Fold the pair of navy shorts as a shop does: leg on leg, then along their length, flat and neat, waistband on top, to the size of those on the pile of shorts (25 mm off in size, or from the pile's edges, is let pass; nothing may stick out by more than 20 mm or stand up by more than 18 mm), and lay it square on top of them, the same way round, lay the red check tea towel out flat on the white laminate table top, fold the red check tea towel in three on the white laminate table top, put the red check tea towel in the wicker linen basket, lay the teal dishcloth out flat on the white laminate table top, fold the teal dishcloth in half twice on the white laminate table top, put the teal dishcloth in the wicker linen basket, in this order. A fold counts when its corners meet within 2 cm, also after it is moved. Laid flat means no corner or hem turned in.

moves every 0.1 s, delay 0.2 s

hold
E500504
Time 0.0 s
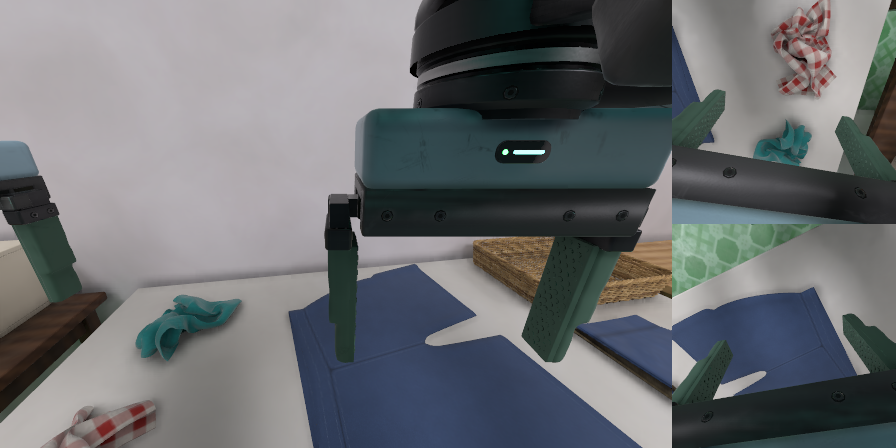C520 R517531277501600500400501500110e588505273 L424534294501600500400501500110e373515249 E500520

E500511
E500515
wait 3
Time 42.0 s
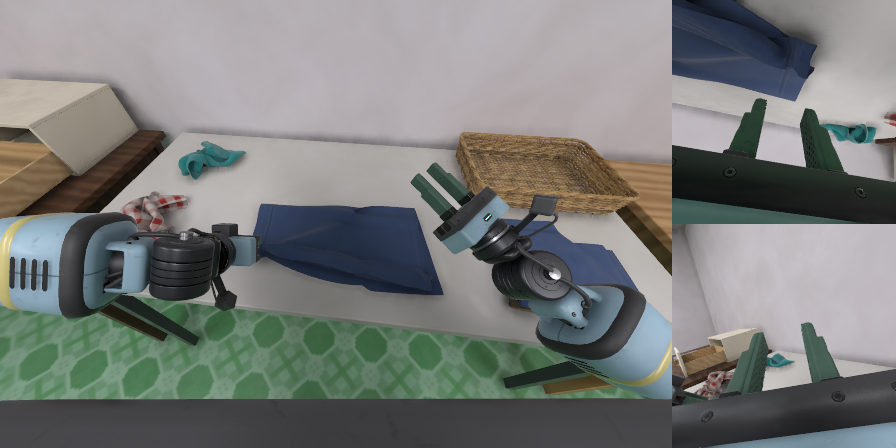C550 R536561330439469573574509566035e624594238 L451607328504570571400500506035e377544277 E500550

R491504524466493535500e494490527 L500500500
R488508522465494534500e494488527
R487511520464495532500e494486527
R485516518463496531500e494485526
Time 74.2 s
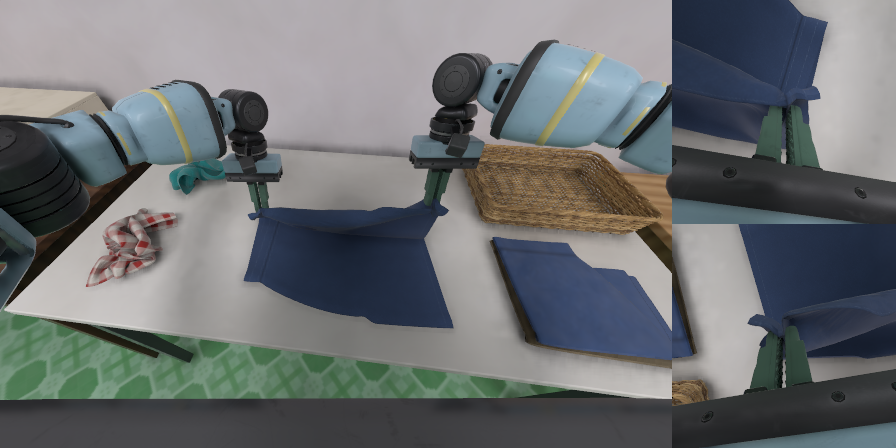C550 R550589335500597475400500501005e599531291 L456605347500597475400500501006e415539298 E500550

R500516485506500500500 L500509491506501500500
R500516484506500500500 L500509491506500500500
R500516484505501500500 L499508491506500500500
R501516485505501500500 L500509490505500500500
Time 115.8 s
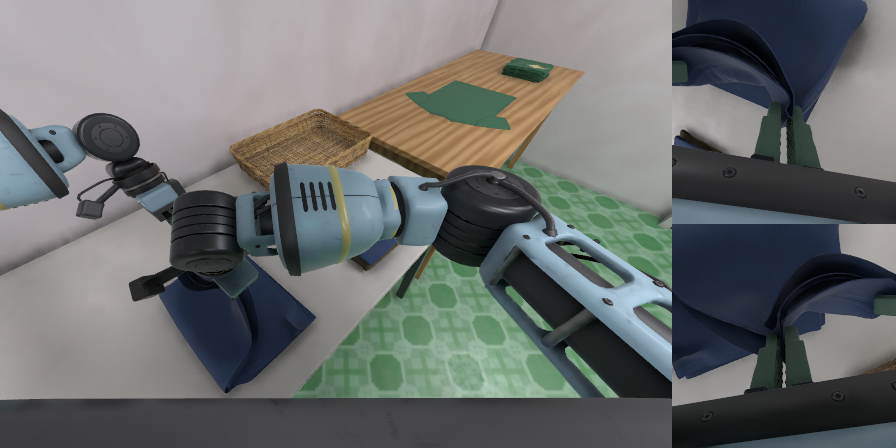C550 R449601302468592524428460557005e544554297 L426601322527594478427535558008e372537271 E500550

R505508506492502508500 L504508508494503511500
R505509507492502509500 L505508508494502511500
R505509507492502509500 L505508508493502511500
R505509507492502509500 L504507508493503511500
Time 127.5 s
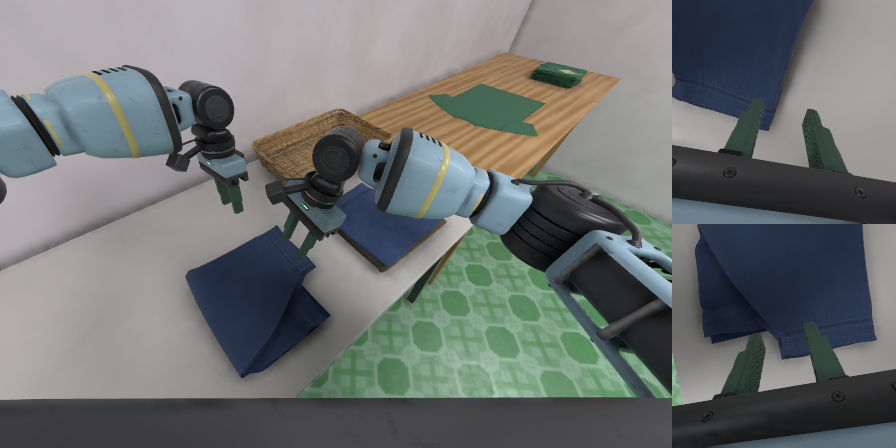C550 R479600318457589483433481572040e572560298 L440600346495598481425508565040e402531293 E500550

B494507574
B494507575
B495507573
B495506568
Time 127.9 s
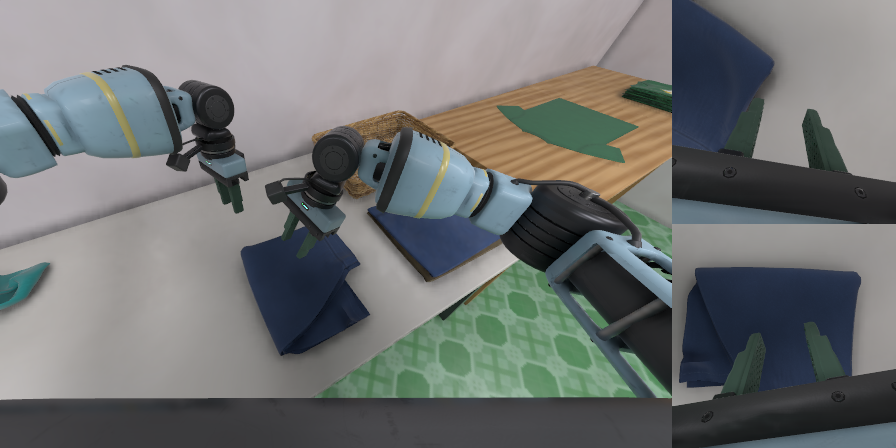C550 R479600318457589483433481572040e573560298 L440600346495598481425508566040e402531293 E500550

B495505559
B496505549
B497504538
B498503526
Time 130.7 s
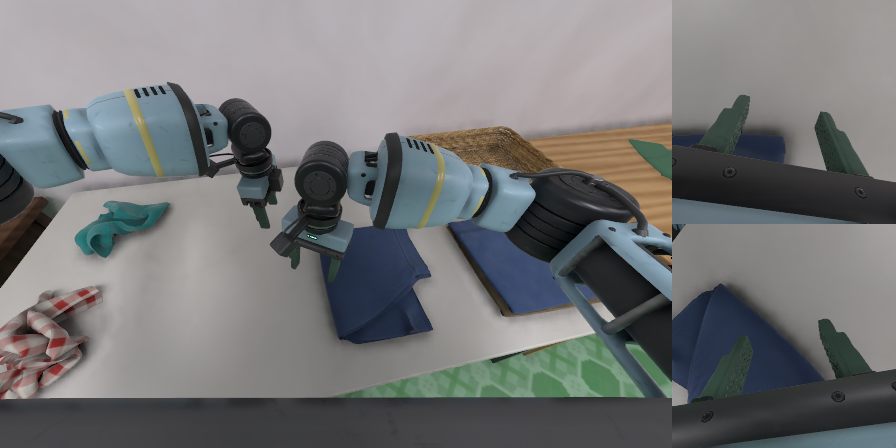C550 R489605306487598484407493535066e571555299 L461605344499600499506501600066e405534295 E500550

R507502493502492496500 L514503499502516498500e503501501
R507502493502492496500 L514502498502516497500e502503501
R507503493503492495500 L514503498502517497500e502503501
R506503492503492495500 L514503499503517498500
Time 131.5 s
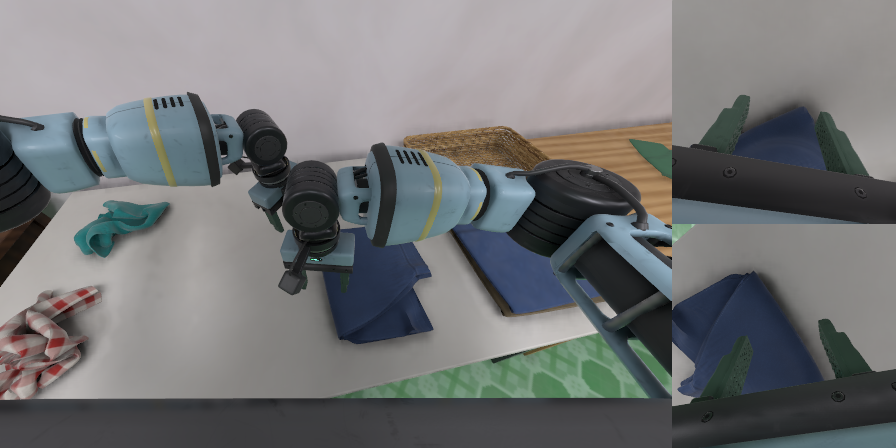C550 R495607299504599490401505509066e570552299 L474607343508599506556490582066e408536296 E500550

R506503493503492496500 L514503498503516498500
R506502493502492496500 L515503498503516498500
R507503493502492495500 L514503498502517498500
R506502493502492495500 L513502498502517497500e505502502
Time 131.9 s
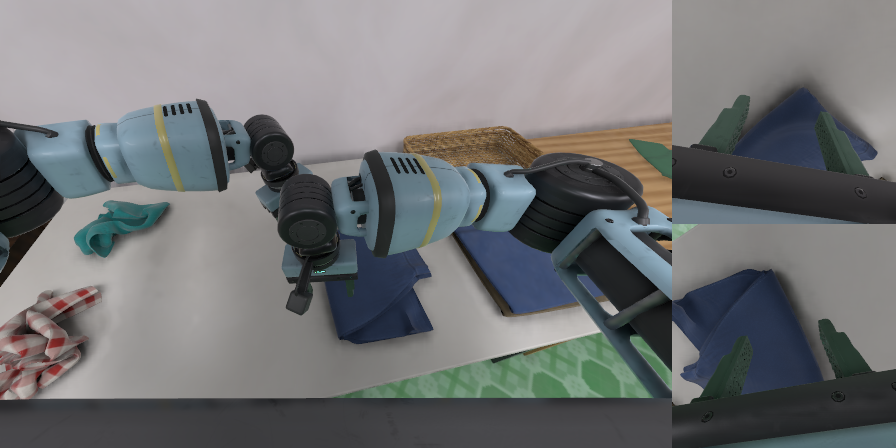C550 R498608296511599495401511499066e568550300 L479608342513599507573485567066e410538297 E500550

R506502493502492496500 L514502498503517497500
R507502493503492496500 L514503498503517498500
R506502493503493496500 L514503497502516498500
R505502495502494496500 L511502498502513498500
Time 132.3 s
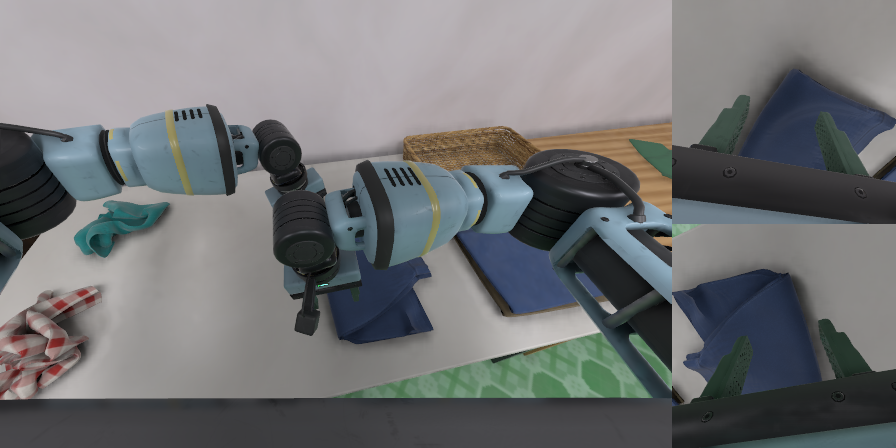C550 R500609293518598500402518487066e567549300 L485609341519598507586480546066e412540297 E500550

R504502496501495497500 L508501499502509498500
L504501500501505499500
hold
L500500500
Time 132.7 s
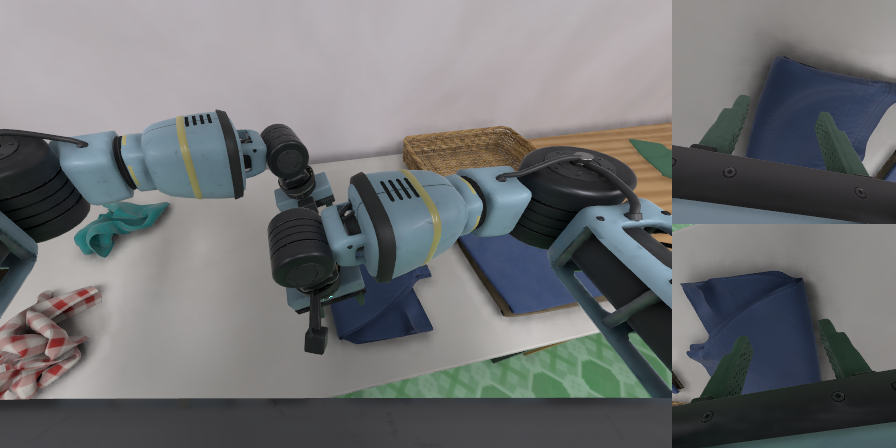C550 R503610291523597505405524478066e566549300 L490610340523597506594476525066e413542298 E500550

hold
R500501500500500500497 L500501500
R500505500 L501506500
R500512500 L502512500
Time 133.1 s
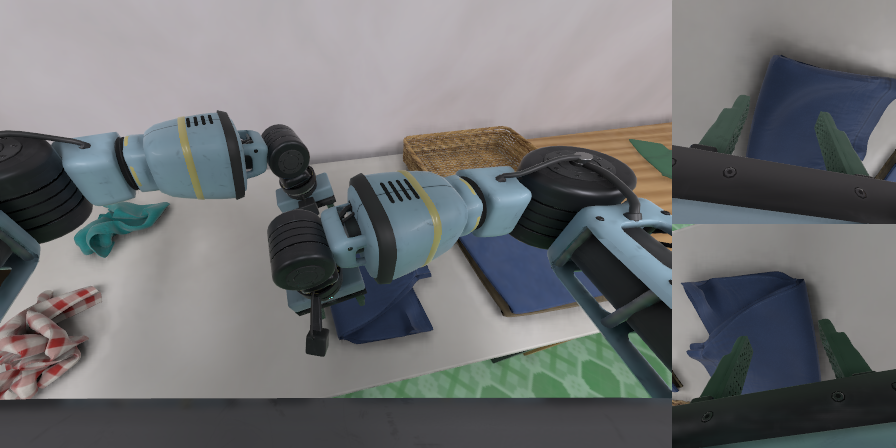C550 R503610290523597506406524477065e565549300 L491610340524597506594476523066e414542298 E500550

R500520501 L503519500
R501525501500500499500 L503524501500500499500
R501527501 L504527501e505513500
R500527501 L504527501e508512501
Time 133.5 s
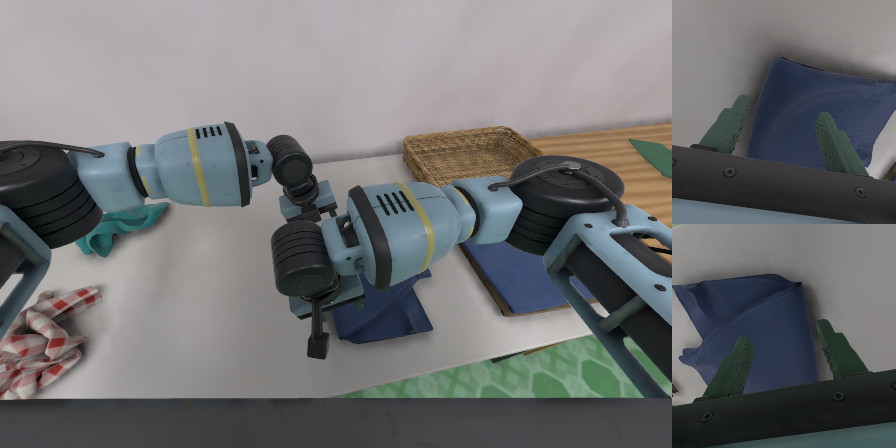C550 R503617290524597506406524477063e565551300 L492616340524597506594476523066e415545298 E500550

R500527501 L505527500e508513500
R500526500501500499500 L504526500e507514500
R501521501 L503521500501500499500
R500515500500500500500 L502516500
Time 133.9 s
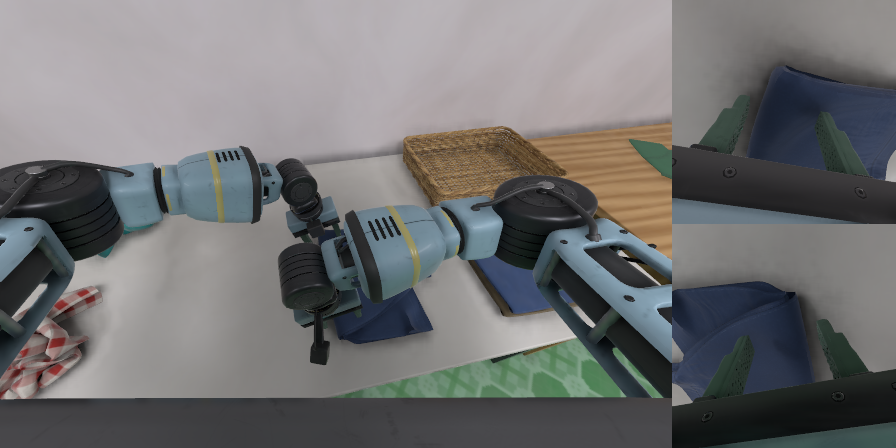C550 R503629291525597506406525477063e564558299 L494629340524597505594475523066e418551299 E500550

R500507500 L501507501
L501503500500500500497
hold
hold
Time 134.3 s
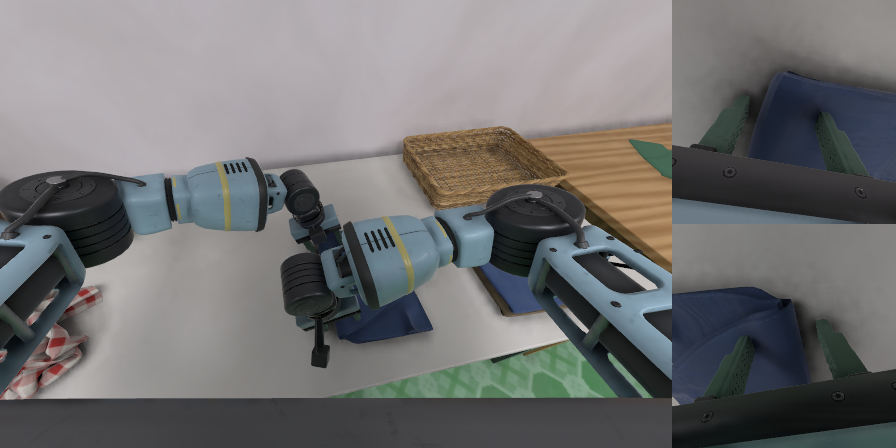C550 R503633291525597506406526477062e563561298 L494633341525597506594475523066e419555299 E500550

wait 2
R504503501501500495486 L506502502501500494484
R507503502502500492500e488496501 L509502503502500491500
R508504502502500492500 L507502502502500493500
hold
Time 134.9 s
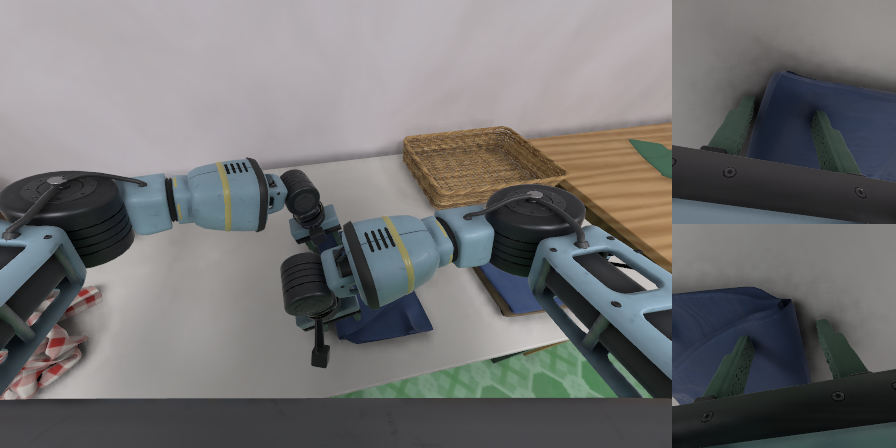C550 R503633291526596506406527477062e563561298 L495633341526596506594473523051e419555299 E500550

hold
hold
hold
R509503503502500492487 L507503502502500493490
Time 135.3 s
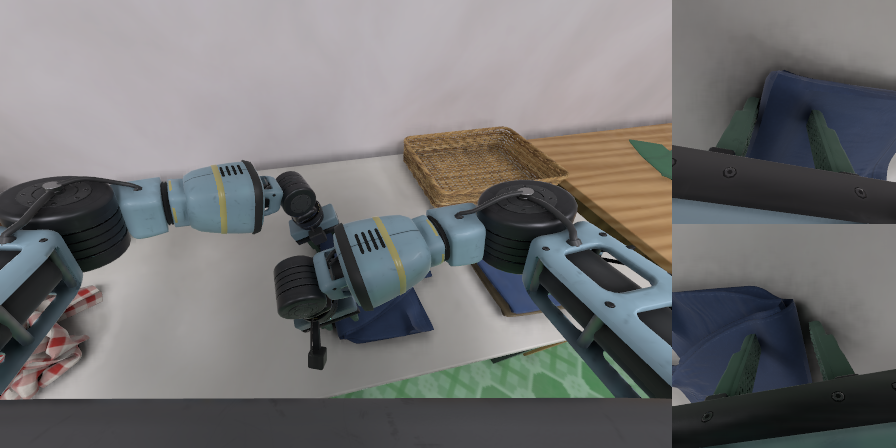C550 R504633291531595508408532478049e561560299 L496633341531595507592468523049e418556298 E500550

R512503503503500488500 L509503503503500488490
R509503503502500490500 L507504502503500490490
R506503502501500495497 L504503502502500495496
L505504502
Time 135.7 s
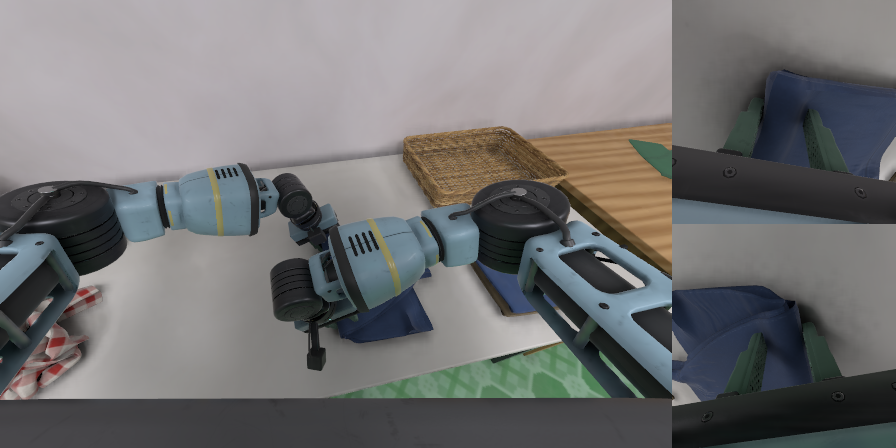C550 R506633292538592509410539478037e558560299 L497633341538592509589461522040e415558297 E500550

hold
hold
hold
R506503502501500494490 L505504502501500495490
R507503502502500490500e482493499 L507503502502500490500
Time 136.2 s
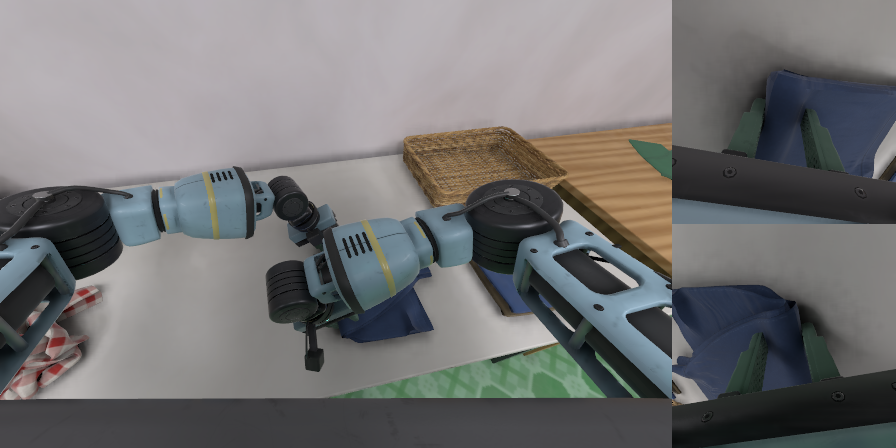C550 R506633292540591510412542479035e557560299 L497633341541591510588458522036e414559297 E500550

R505501502503500489500e476487499 L505502502503500489497
R506501502503500489500e480492498 L505502501503500489500
R506502502502500493500e488498498 L504502502502500493500
Re496500499
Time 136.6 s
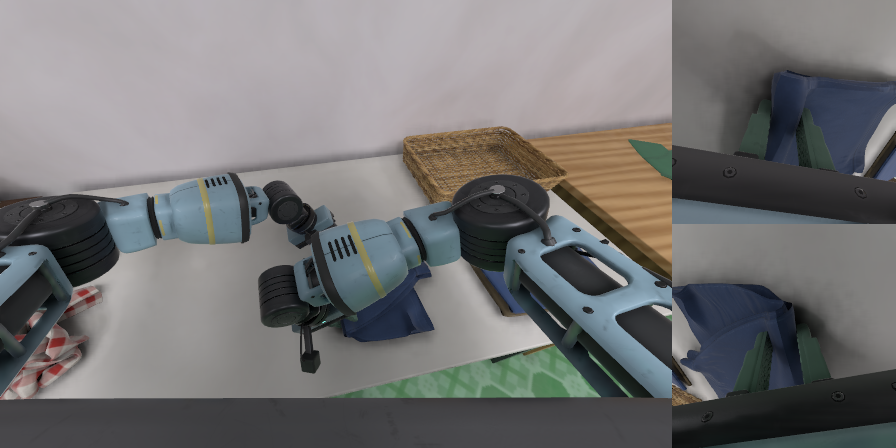C550 R507633292548587511415549479025e550557298 L499633342548587511584451521025e411562295 E500550

hold
hold
hold
R506503502501500495494 L505504501501500496494
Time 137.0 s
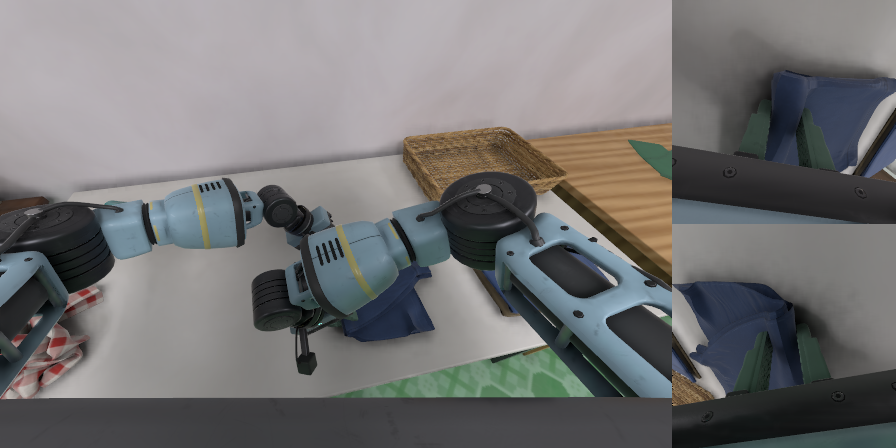C550 R507633292554583513419555480025e547556298 L499633342554583513581444520025e409564294 E500550

R507503502502500491500 L506504501502500492500
R507503502503500490494 L505503501502500490494
R505502501502500491494 L505503501503500491500
R505503501501500494500 L504503502502500495494
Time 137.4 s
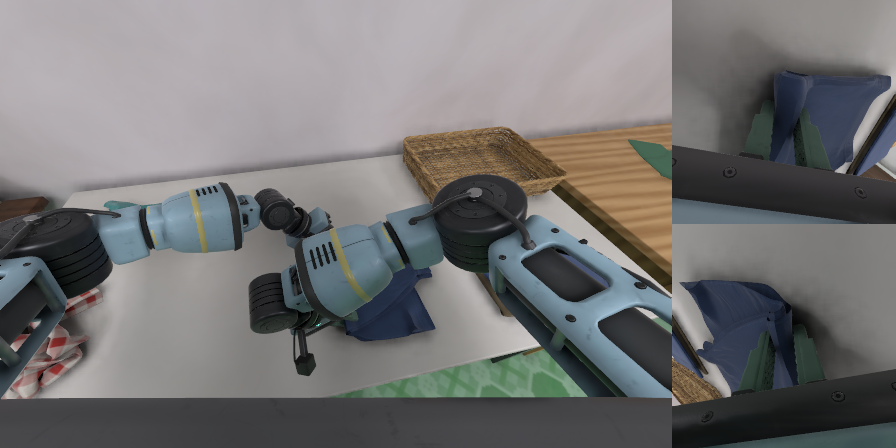C550 R508633292560579514423561481019e545557297 L500633342560579514576438519016e408566293 E500550

R502501501501500498495 L503503501
L502502501500500499496
R501500501500500500497
hold
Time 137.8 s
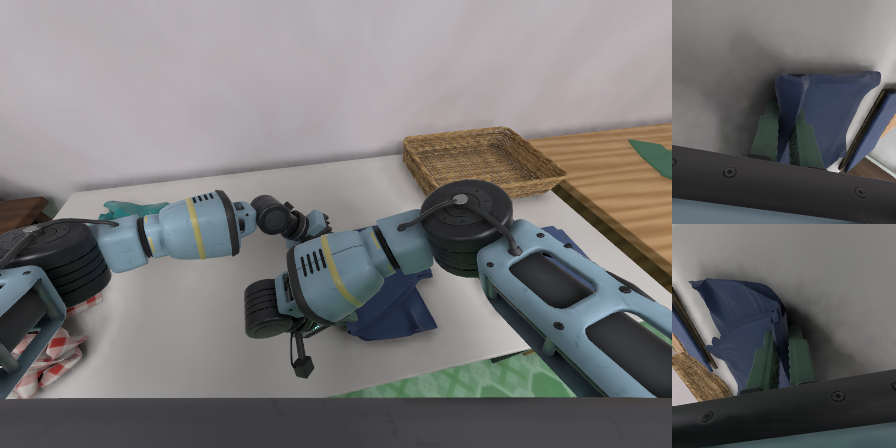C550 R509634292565574516428567483011e541558296 L500633342565574516572433517009e406569291 E500550

R500500500500500500497
L500502500500500501497
hold
hold
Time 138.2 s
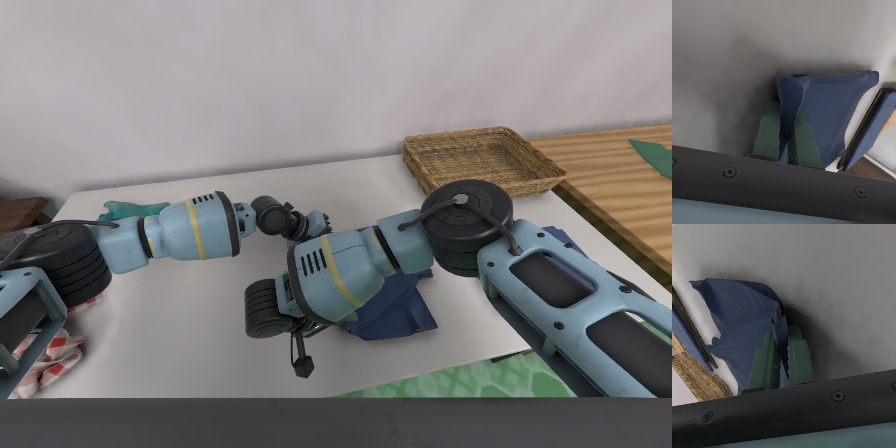C550 R510634293565574516428567483009e541558296 L501633342566574516572432517009e406569290 E500550

R501496501499500501500e502493502 L501498501499500502500
R504491501499500502500e504486504 L503492501499500503500
R506485501499500504500e509477506 L505485502499500505500e506483509
R508481502499500505500e514476507 L507480502499500506497e508479510
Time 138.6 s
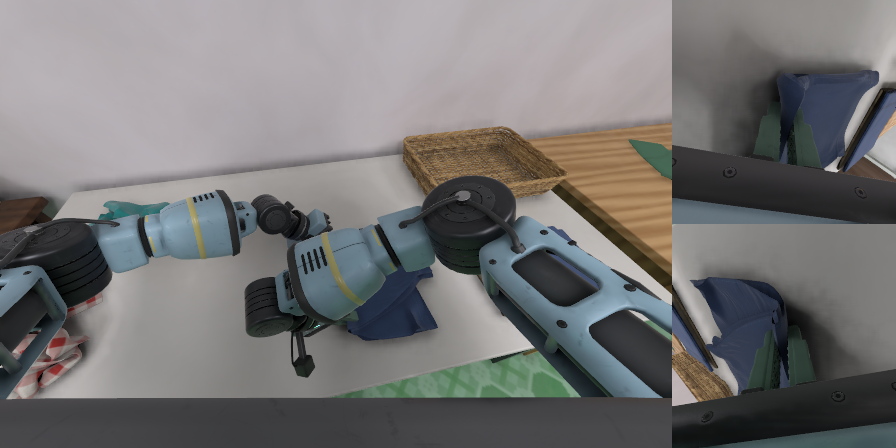C550 R510632293564575515427566482009e542557296 L501632342565575515572433518008e406569291 E500550

R508479502499500505500e516473506 L507478503499500506500e509480509
R508479502498500505500e515471504 L508478502499500505500e510482508
R508478502498500505500e516473503 L507478502499500505500
R508479502498501505497 L507478502499500505500
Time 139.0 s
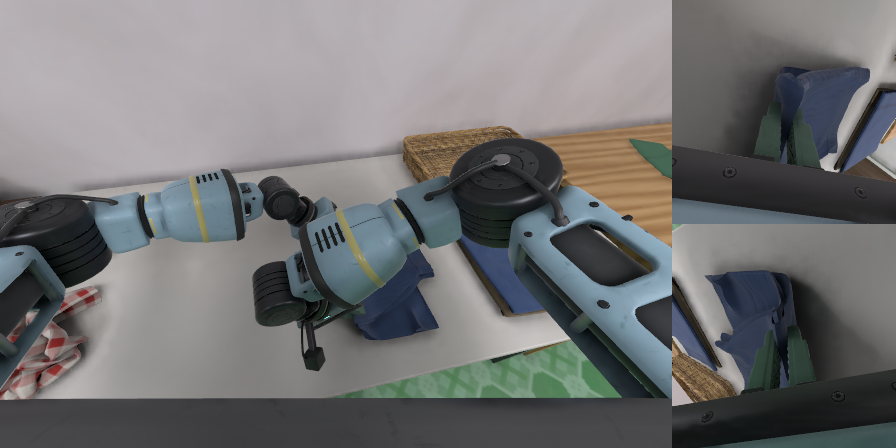C550 R513624293559580515423561481009e547546299 L504624343559580514577440519008e409561294 E500550

R508479502499501505500 L508478502498500506500
R509478502499500505500 L508478502498499506500
R509478501498500505500 L508478502499500505500
R508479501498500505500 L507479502499500505500
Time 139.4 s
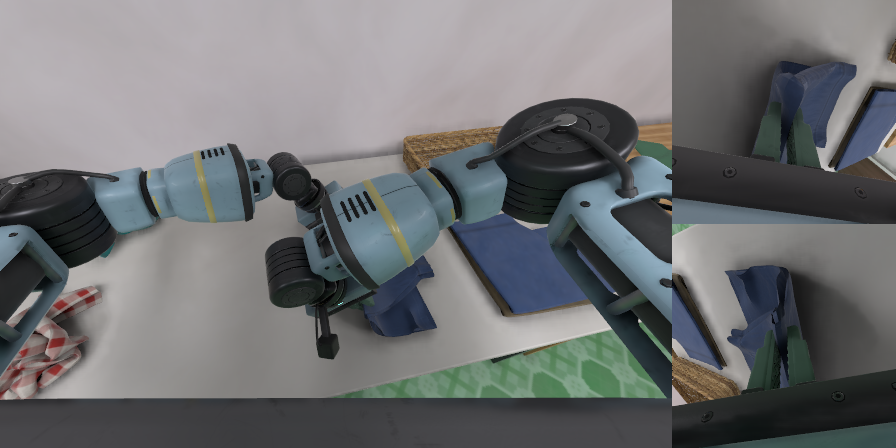C550 R516616294553584513419555481009e555537300 L507616343553584513582445519008e414554297 E500550

R506483502499500504500 L506483502499500504500
R504488501 L504488501499500503500
R502494500499500501500 L502493500
hold
